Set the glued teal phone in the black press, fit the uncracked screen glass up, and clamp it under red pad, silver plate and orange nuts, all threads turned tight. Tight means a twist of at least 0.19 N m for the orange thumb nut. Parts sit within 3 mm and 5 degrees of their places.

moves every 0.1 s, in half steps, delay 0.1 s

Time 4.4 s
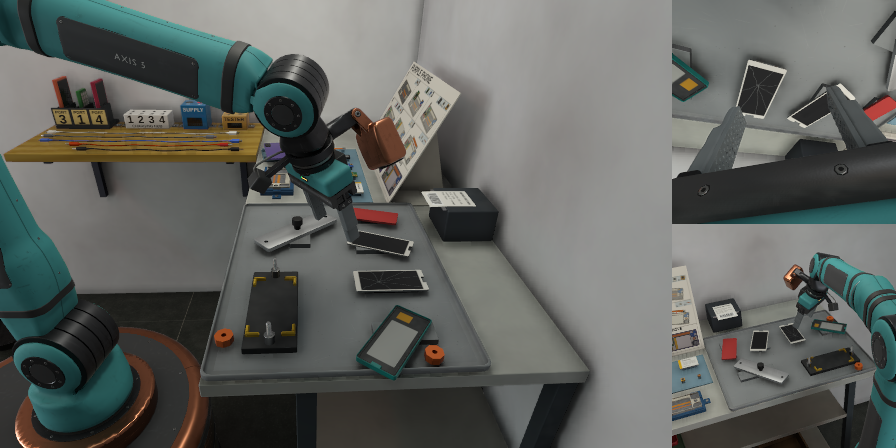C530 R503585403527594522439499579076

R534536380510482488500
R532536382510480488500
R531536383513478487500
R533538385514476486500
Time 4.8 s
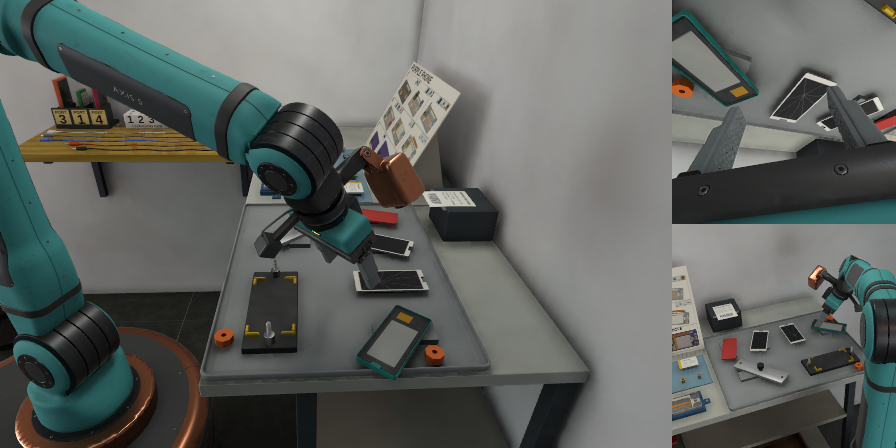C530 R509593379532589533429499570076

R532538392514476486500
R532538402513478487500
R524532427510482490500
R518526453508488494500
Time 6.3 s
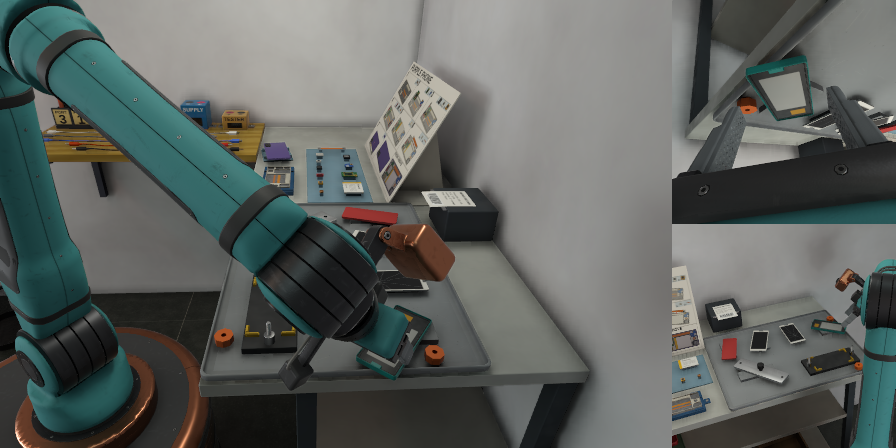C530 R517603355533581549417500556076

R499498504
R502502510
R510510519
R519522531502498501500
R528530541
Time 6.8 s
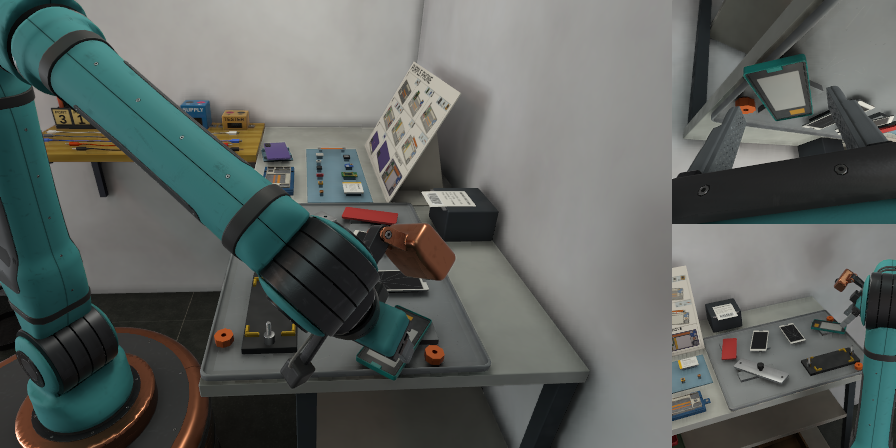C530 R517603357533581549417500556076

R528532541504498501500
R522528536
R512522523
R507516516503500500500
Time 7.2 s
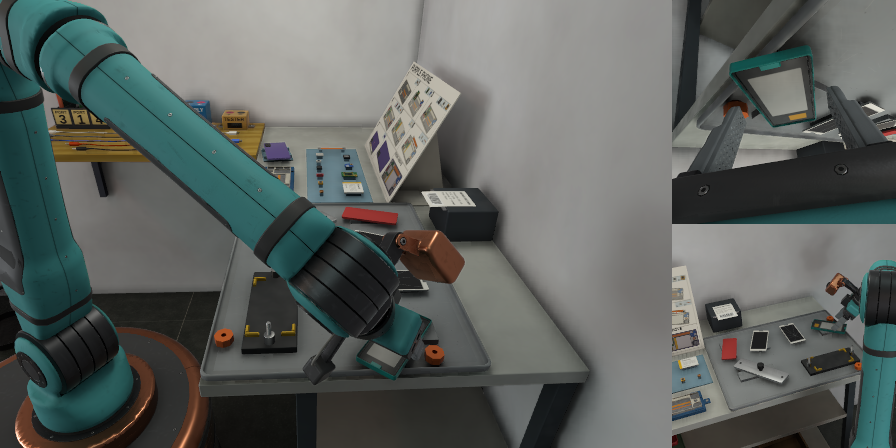C530 R522609363532580551417498555076

hold
hold
hold
hold
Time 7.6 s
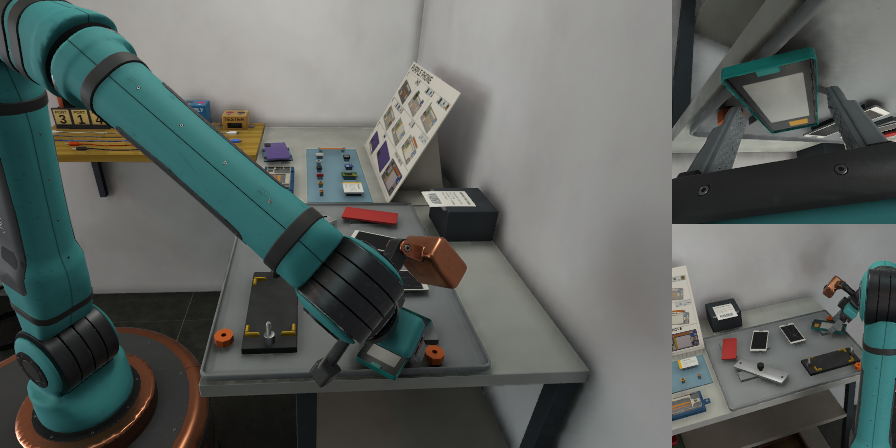C530 R524611365532580552417497555076

R497498500500500500495
hold
R499498502500500500495
hold
R499496502498500499495
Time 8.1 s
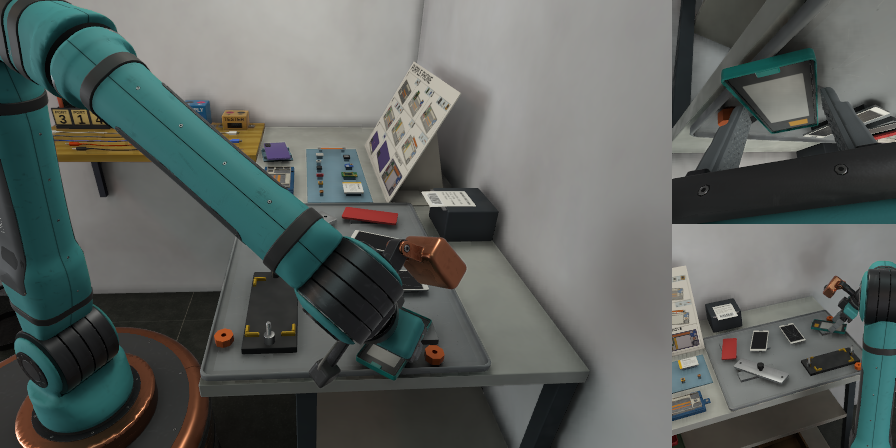C530 R524612365532580552417497555066

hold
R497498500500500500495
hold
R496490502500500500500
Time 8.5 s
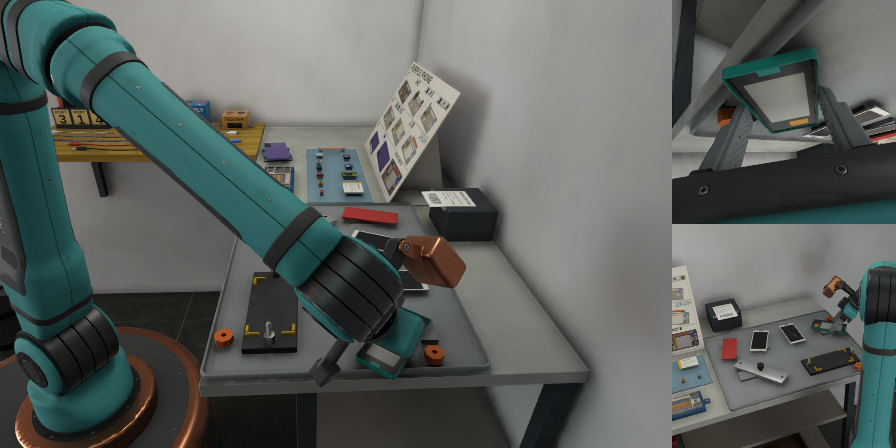C530 R524611365532580551417498555062

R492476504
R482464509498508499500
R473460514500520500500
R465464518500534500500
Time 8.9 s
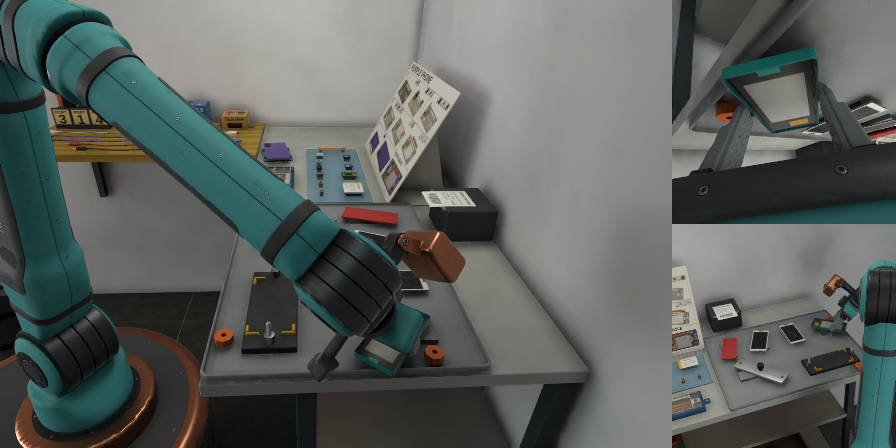C530 R523609366532580551417498556062

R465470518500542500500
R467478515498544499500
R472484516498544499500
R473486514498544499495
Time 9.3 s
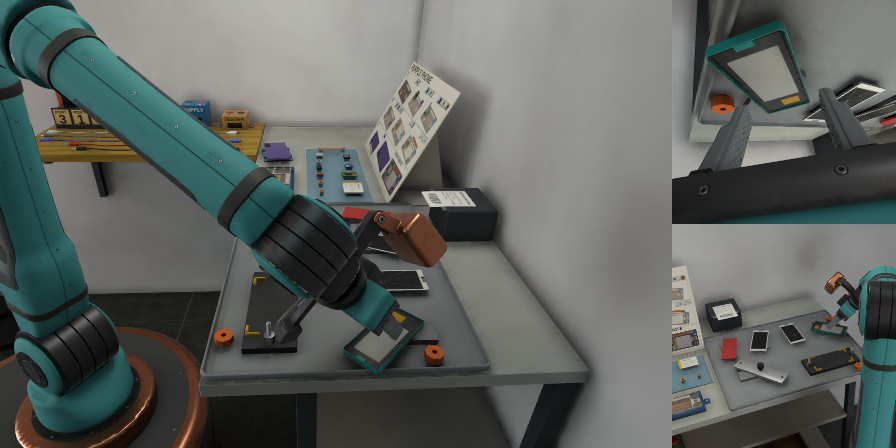C530 R517604368543580543432497573057

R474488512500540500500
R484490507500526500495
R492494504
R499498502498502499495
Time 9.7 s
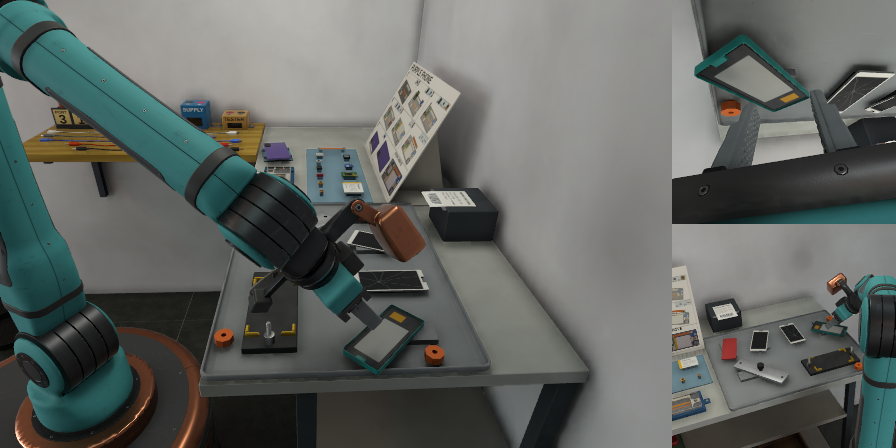C530 R513602370552580531451498587047

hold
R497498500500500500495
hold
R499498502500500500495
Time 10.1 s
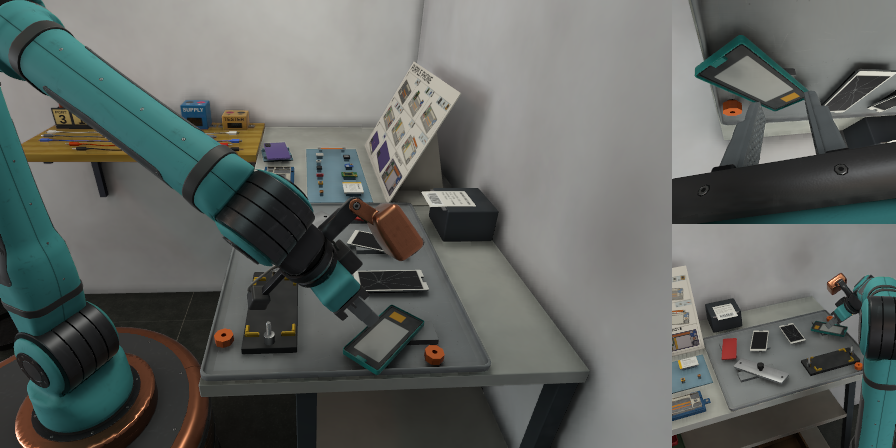C530 R513602370552580530452498588037

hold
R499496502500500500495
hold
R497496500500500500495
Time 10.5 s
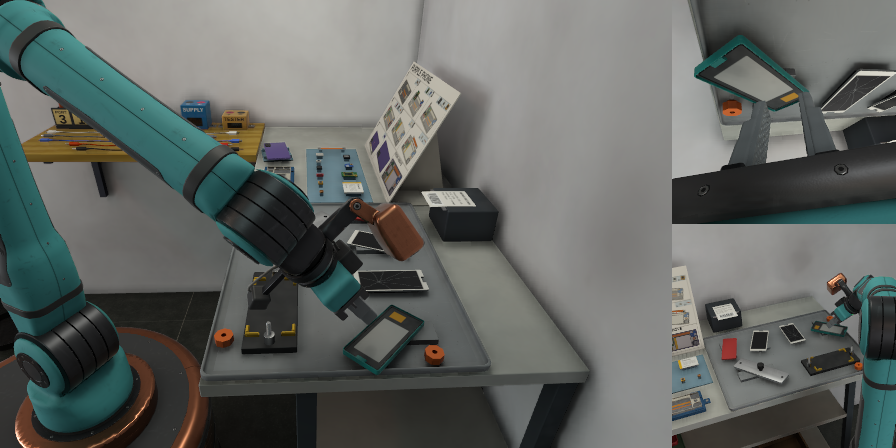C530 R513602371552580530452498588027

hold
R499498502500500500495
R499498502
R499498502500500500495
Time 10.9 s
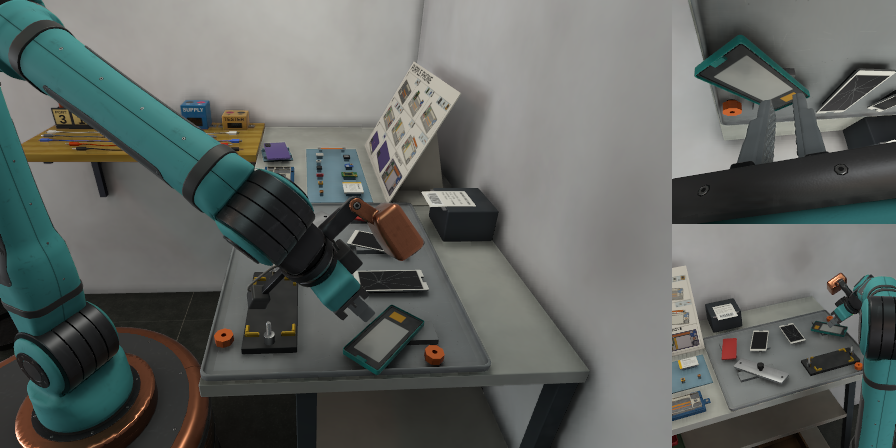C530 R513602370552580530452498588017

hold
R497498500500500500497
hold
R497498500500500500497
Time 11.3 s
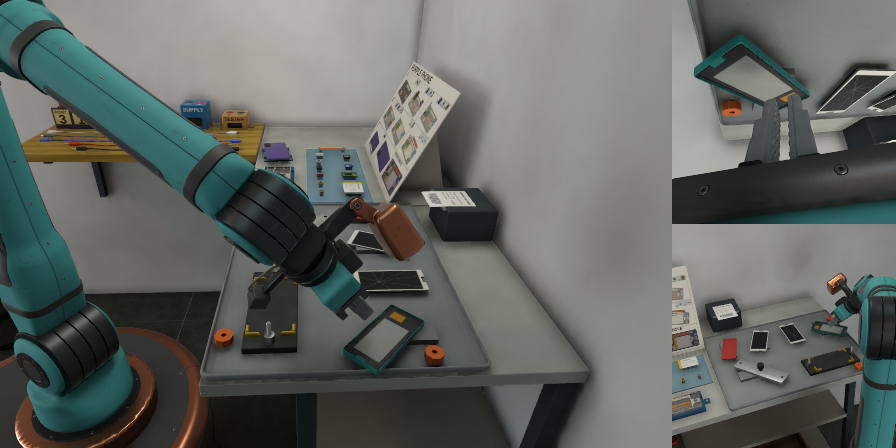C530 R513602371552580530452498588009

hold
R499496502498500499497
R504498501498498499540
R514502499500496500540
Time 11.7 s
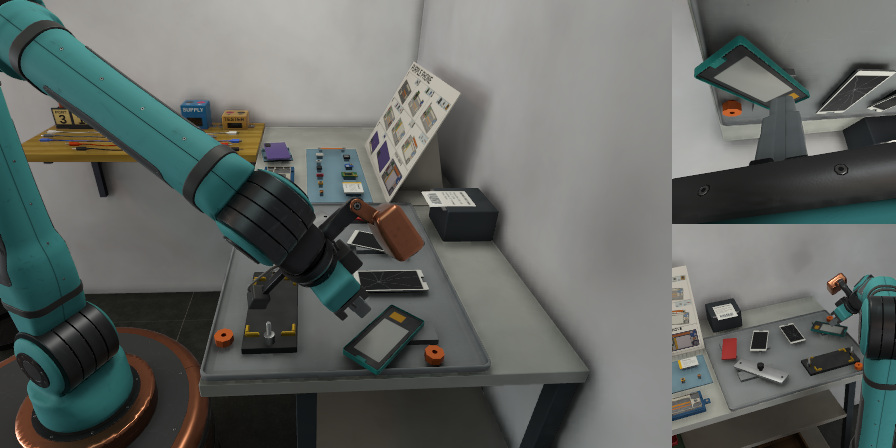C530 R513602371552580530452498588000

R524506499500488500540
R531508497500478500540
R530506498497468500533
R527508499497462500500
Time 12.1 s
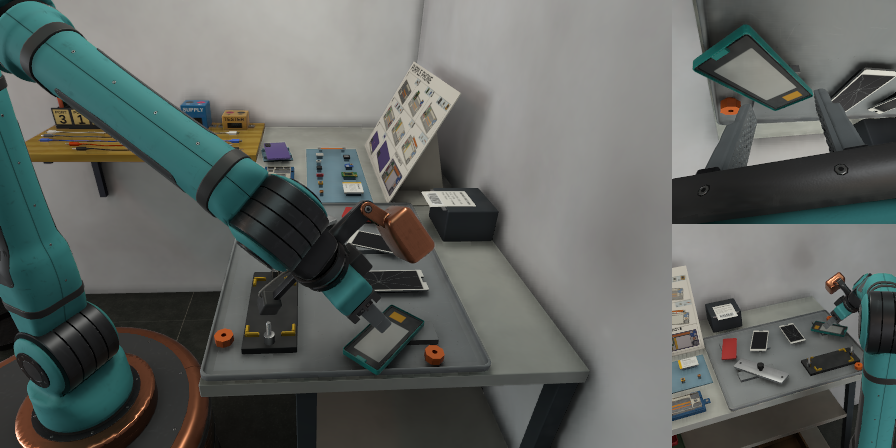C530 R517603370550580533447498585065

R521508499496460499500
R516512500496462499500
R510518500498470499500
R506528499500480500500
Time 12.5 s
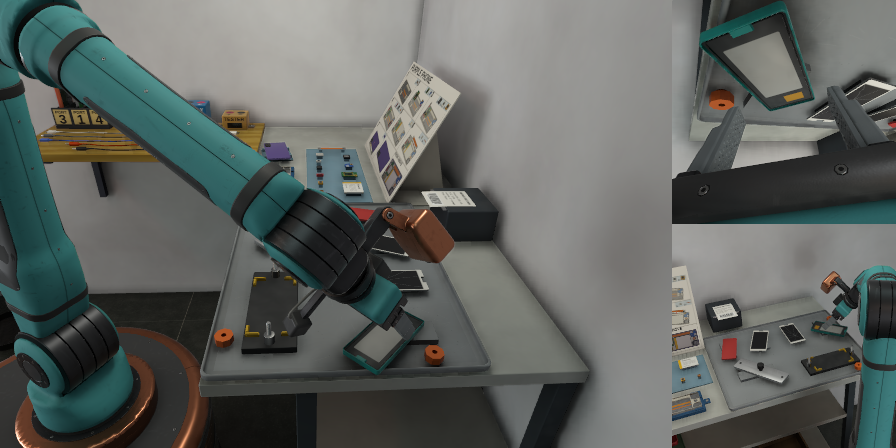C530 R521605370541581542429500570077

R503532500
R500528500
R499518502
hold
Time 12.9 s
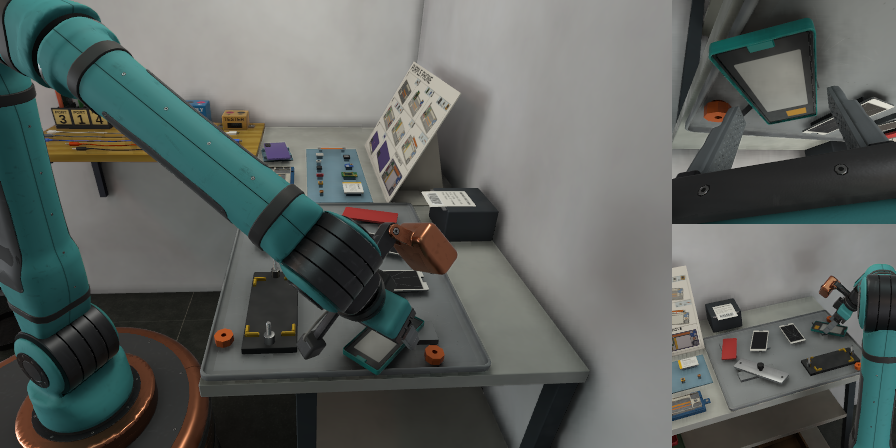C530 R522610370537581545423500563077

hold
hold
hold
R499498502498500499495
hold
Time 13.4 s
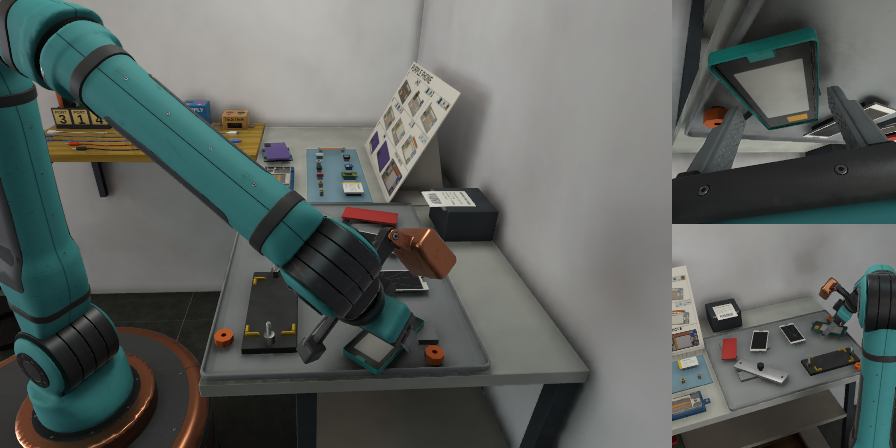C530 R522612370537581545423500563077

R499498502500500500495
hold
R497498500500500500495
hold
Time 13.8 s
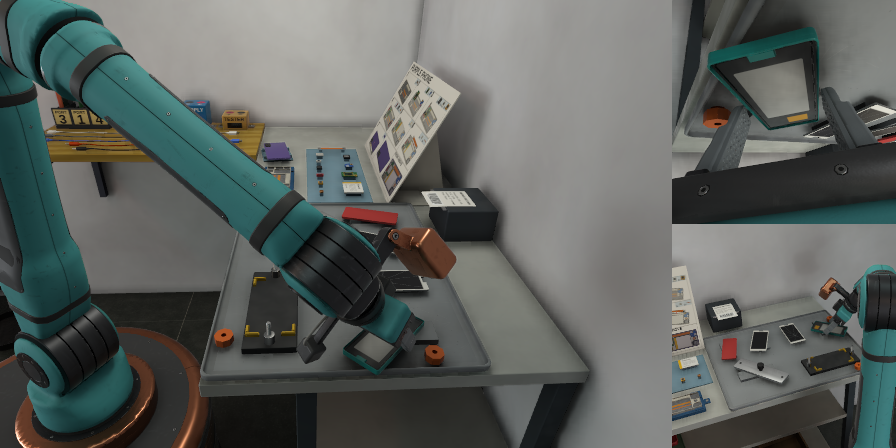C530 R522612370537581545423500563067

R497496500500500500495
hold
R496490502500500500495
R492476504498500499504
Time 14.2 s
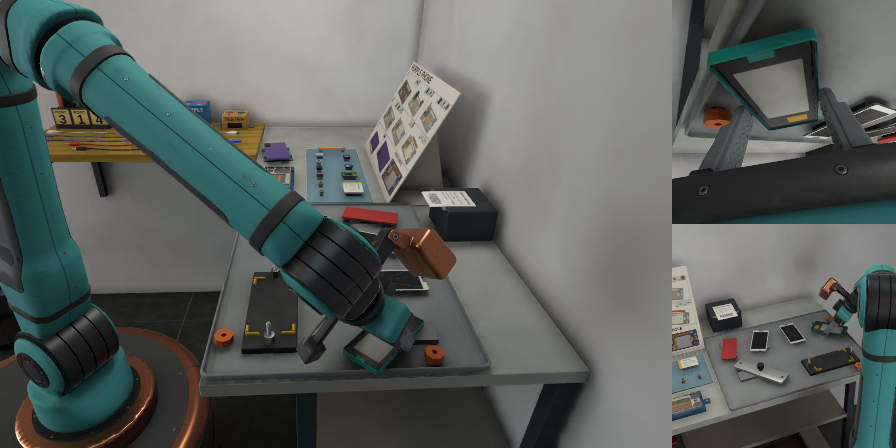C530 R522612370537581545423500563062

R482464506498508499500
R471458510500522500500
R466462513500534500500
R466470513500542500500
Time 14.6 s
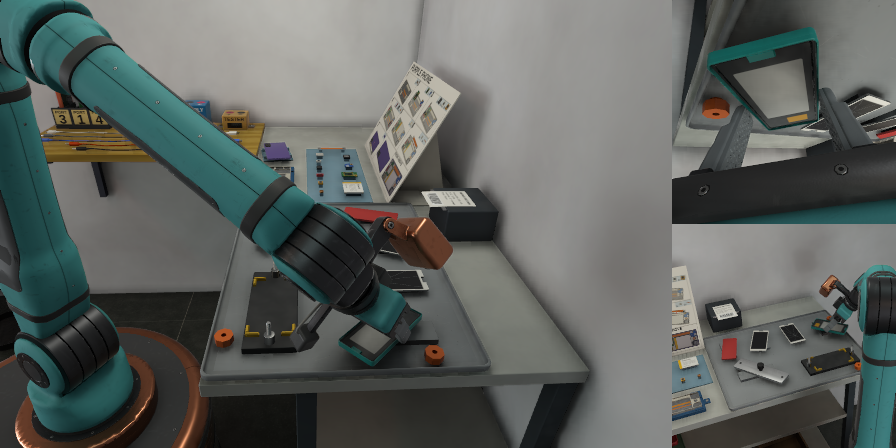C530 R520607370539581543426500567062

R470476511498544499500
R470482509500546500500
R470484509498546499500
R470486509501546498500
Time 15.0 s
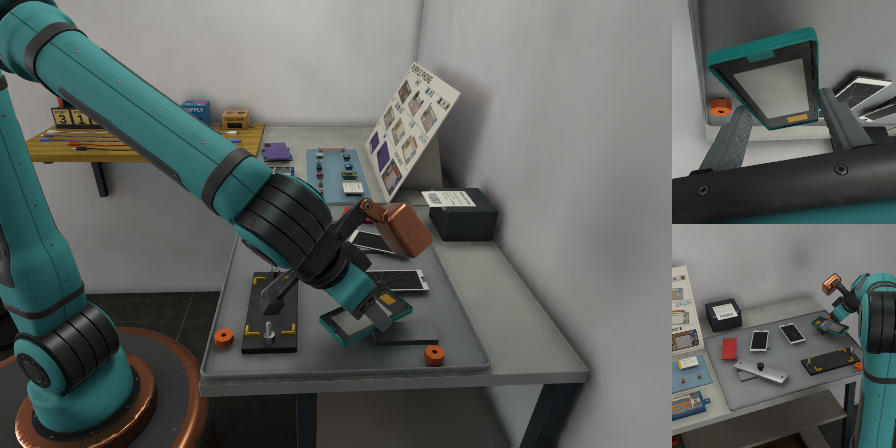C530 R515603372549581532446500584062

R470488511498546499500
R468488510500546500500
R467488512500546500500
R466488511500546500500
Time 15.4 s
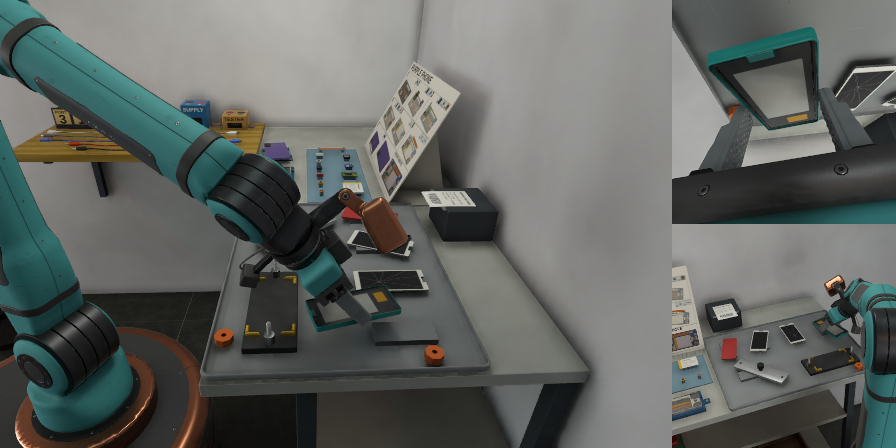C530 R510602374556581519468500595062

R466490511498546499500
R466490511498546499500
R467490512500546500500
R464490512500546500500
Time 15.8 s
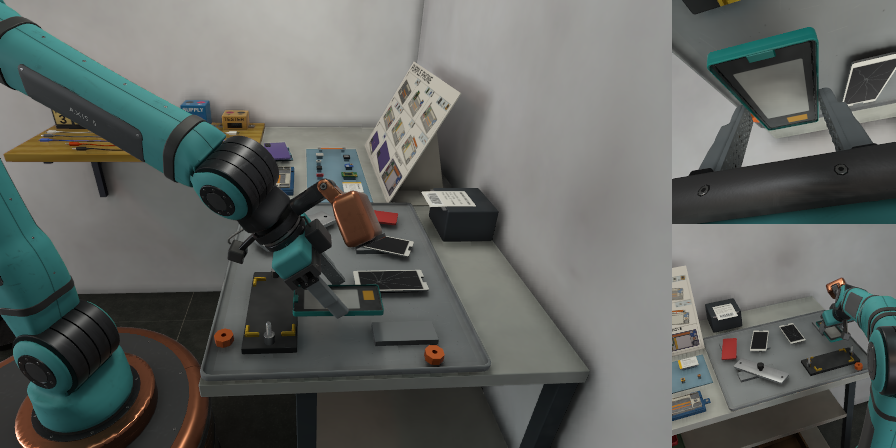C530 R504600376559581500499501600062

R464492512500546500500
R464492512500546500500
R466494511500546500500
R467494509500546500500
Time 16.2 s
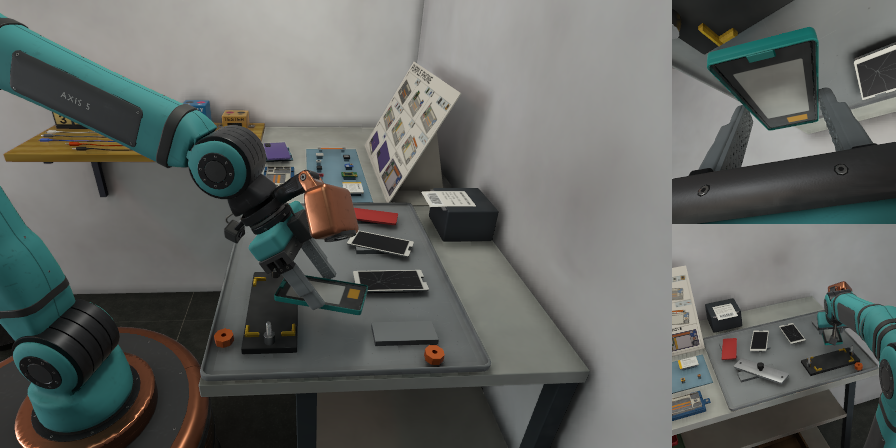C530 R499599378557581486523501597062

R467494509500546500500
R467494509501548498500
R467496509501548498500
R467498509500546500500
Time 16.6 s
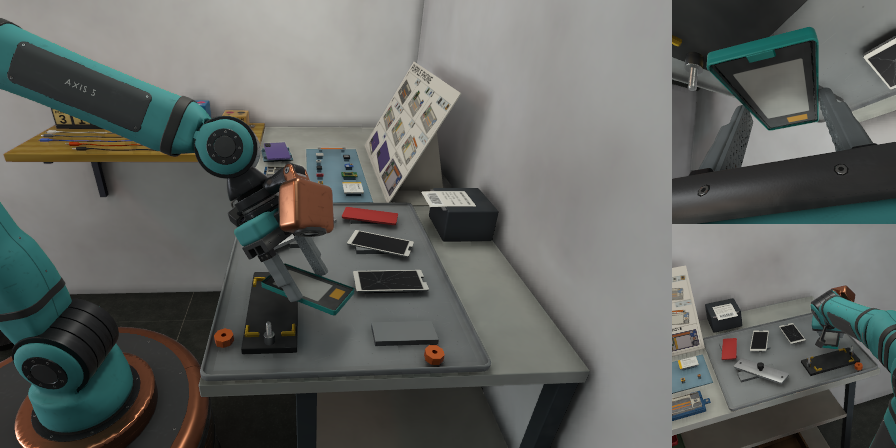C530 R492598380550581469552500585062

R468498510500546500500
R471498510500546500500
R471498510500546500500
R472498508500546500500
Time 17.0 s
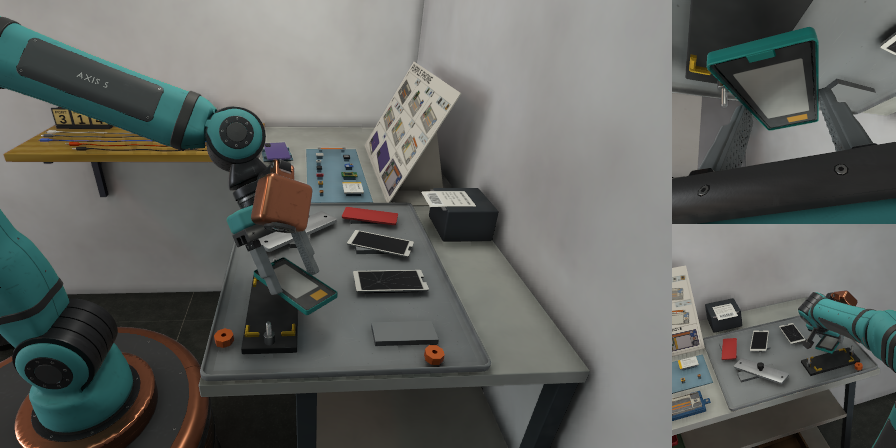C530 R487598381540581456574500567062

R472500508502546501500
R474500507502546501500
R476502507502546501500
R476502507500546500500
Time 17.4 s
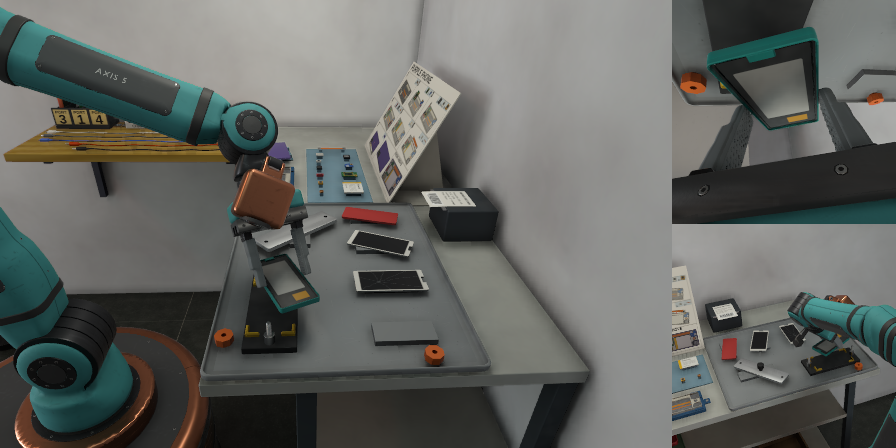C530 R483598383528581448588499547062

R479504506500544500500
R479504506500542500500
R482506506502534501500
R486508504500524503500
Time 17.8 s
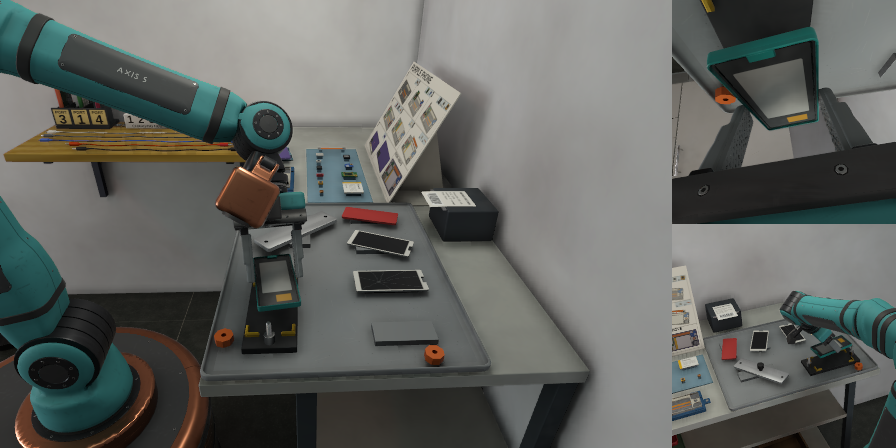C530 R479599384512581442598499518062

R490506502499514502500
R494502501500506500500
hold
hold
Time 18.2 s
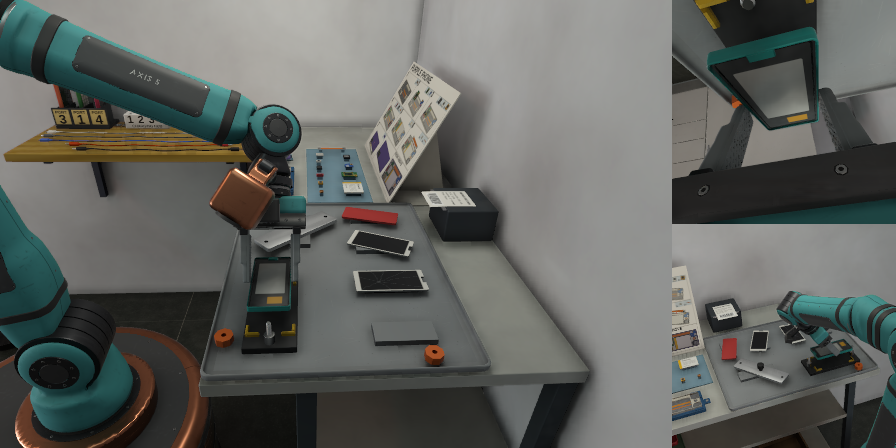C530 R477601385504581441600500507062

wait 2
R500498500
R498500499
hold
R498498499
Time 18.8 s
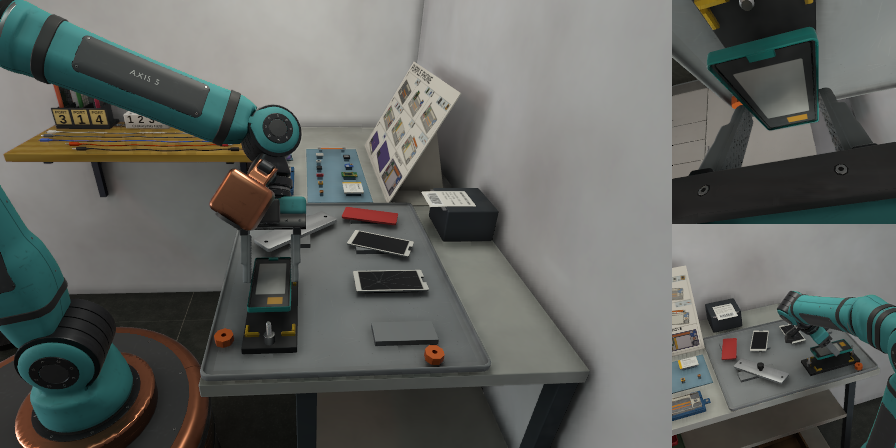C530 R477601384504581441600500507062

hold
hold
R498508499
R498520499
R500536500
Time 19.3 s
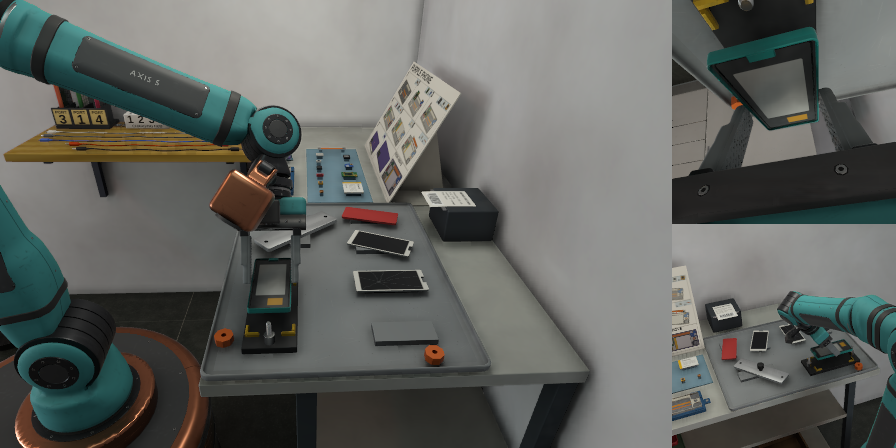C530 R477602384504581441600500507062

R499542502
R499538502502500501500
R497528500
R498518499
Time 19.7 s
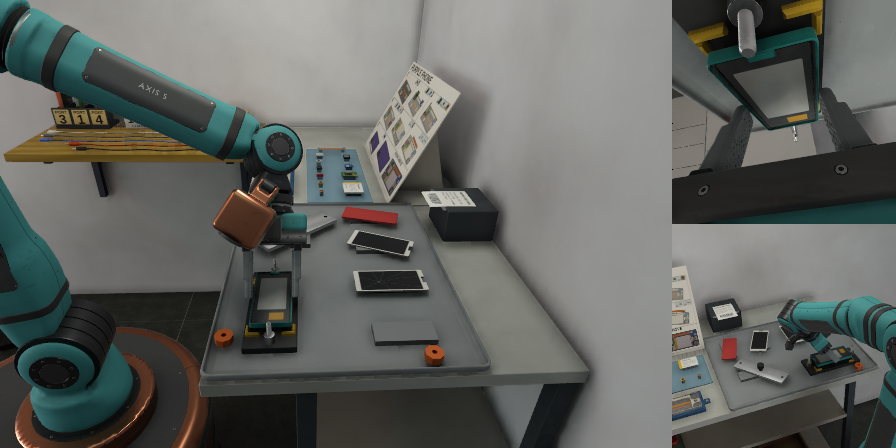C530 R478609384504581442600500507062

R498512499
R498506499
hold
hold
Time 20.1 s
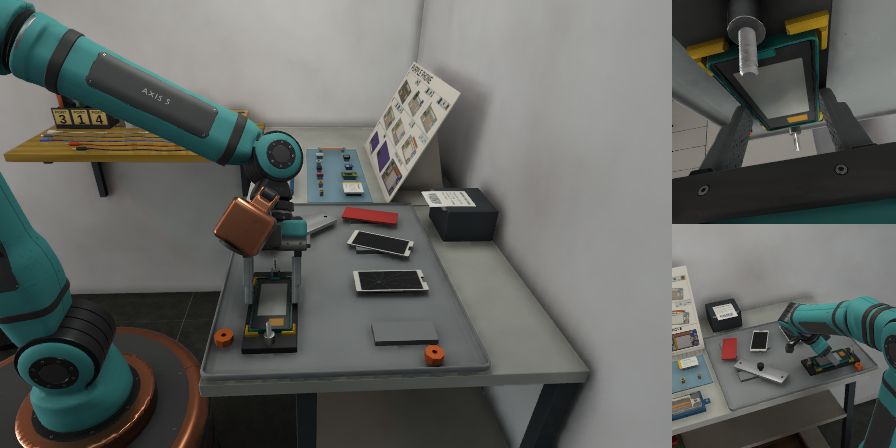C530 R478611384504581442600500507062

hold
R498498499497500500511
hold
hold
R499498502500500500500
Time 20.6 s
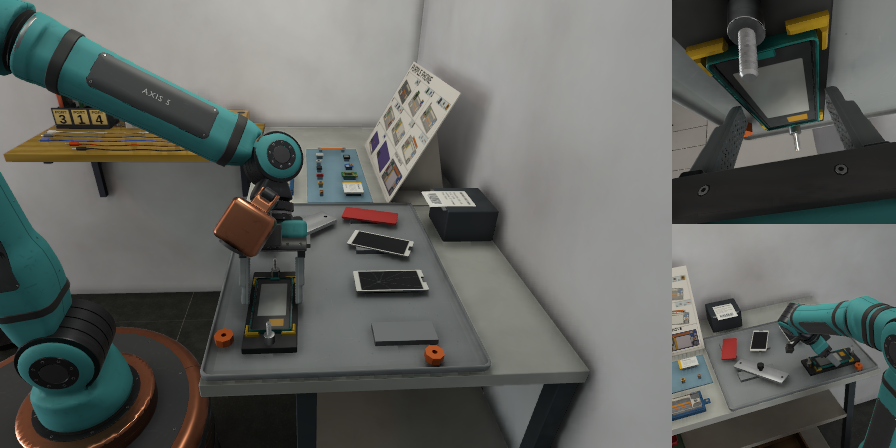C530 R478611384504581442600500507073

hold
hold
R498498499
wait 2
R502484507
R507470516500498500500
R522456539500486500500
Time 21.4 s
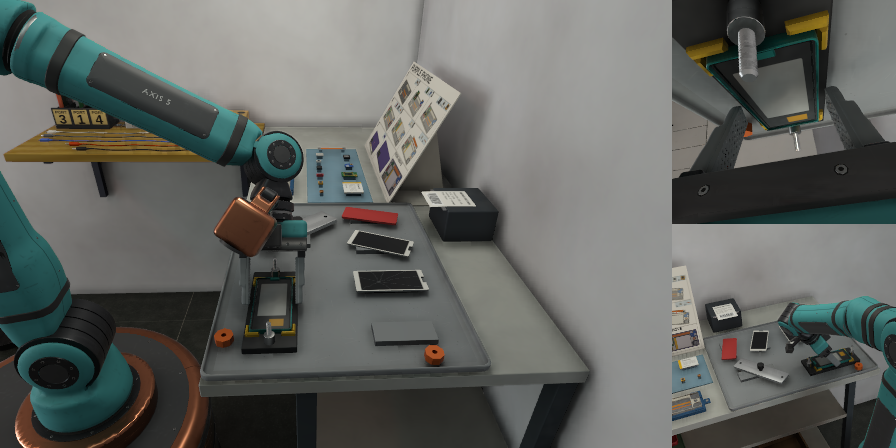C530 R478611384504581442600500507073

R537456559500472500500
R546462574500460500500
R547472578500454500500
R549480579501452498500
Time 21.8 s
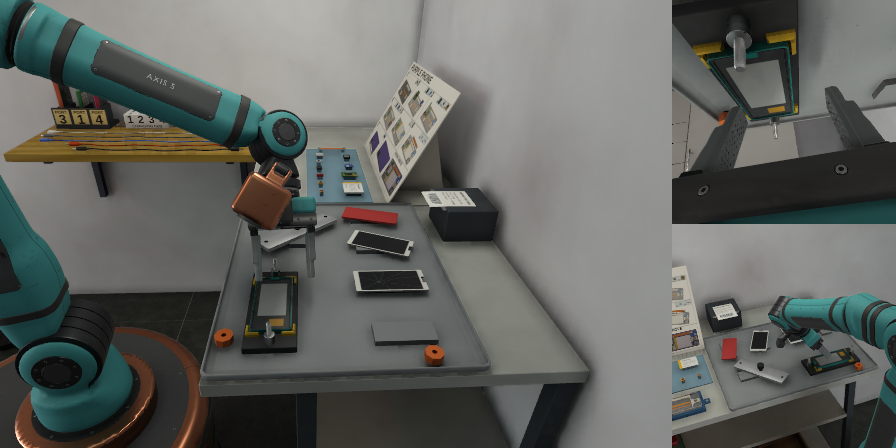C530 R482604392509581442599500517073

R552484582501452498500
R555488584501452498500
R557492588500452500500
R557494588501452498500
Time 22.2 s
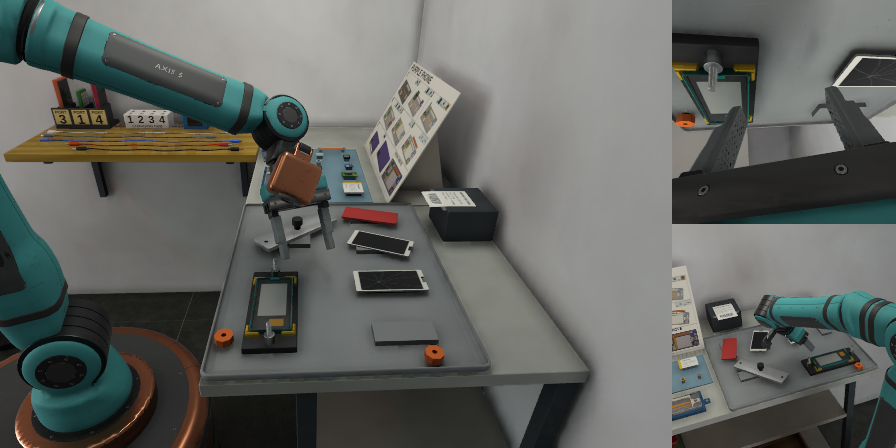C530 R492601407527581448588501547073

R557496588501452498500
R555498584501450498500
R556500580501450498500
R553502574501452498500
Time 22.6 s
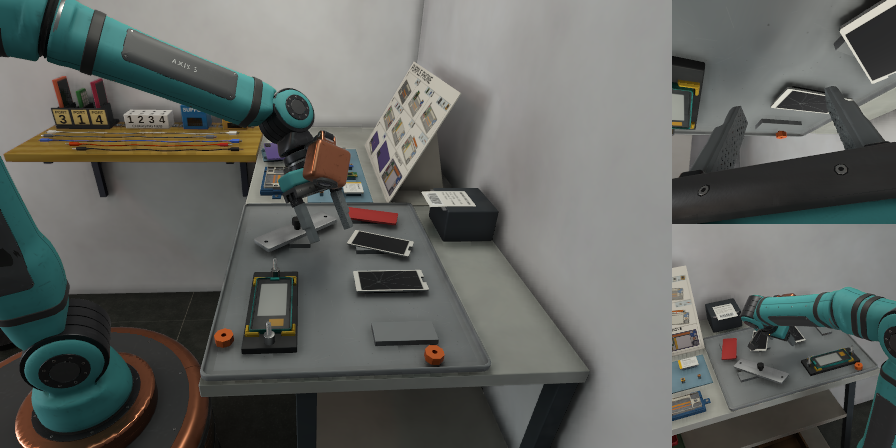C530 R503600423541581458571501570073

R549506566501452498500
R544510557501454498500
R539510547501458498500
R530512533501470498500
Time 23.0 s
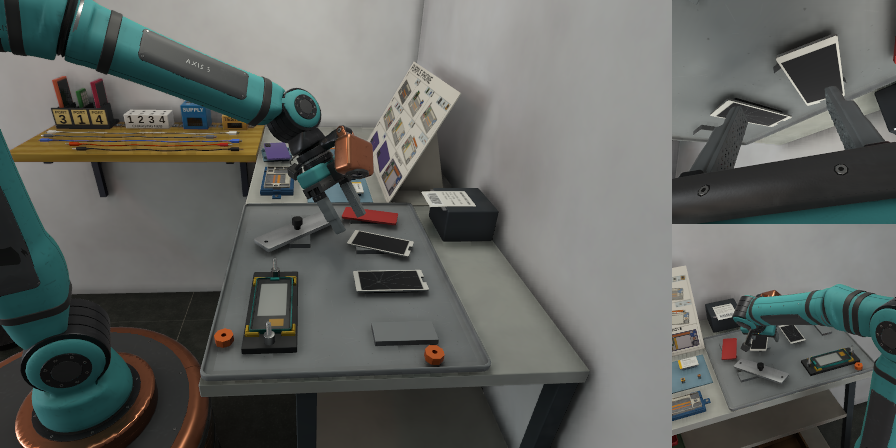C530 R511601434550581469551501586073

R525512520501480498500
R514510509
hold
hold
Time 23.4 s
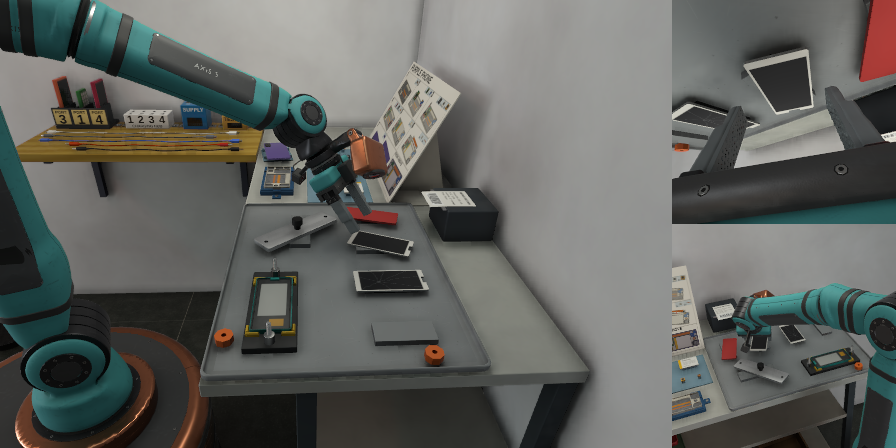C530 R517604440555581479535500594073

hold
hold
R508502496
R518508491
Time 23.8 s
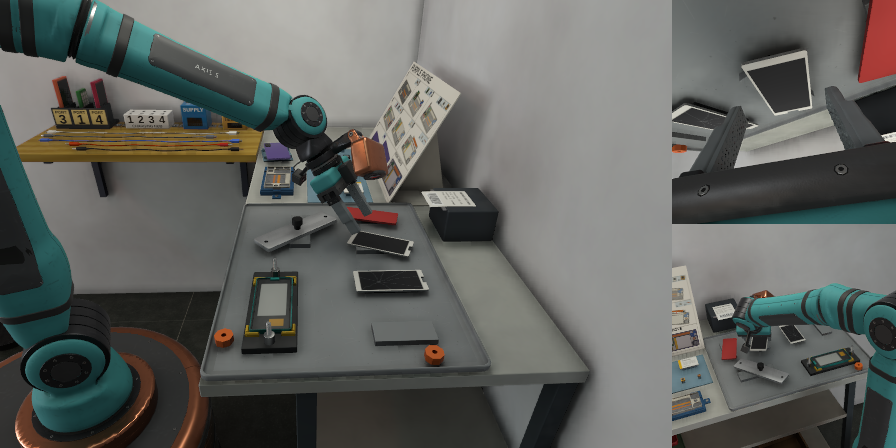C530 R517604440556581479535500594073

R535520485
R545528483
R545530483
R537526484
